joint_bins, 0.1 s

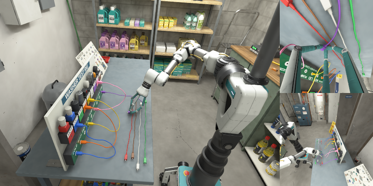R joints 90 70 -115 129 55 -40 -57, 545 -201 21, 37 36 -86, -63 77 6, 4, tips 0 -19 197, 2 1 200, -4 0 201. Torso joints 297. Base. Camera 395 642 783, 10 -81 -57, -99 -16 6

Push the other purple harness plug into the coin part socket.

132 125 133 128 131 121 137 113 128 128 128 128 128 128 128 128 128 128 128 128 128
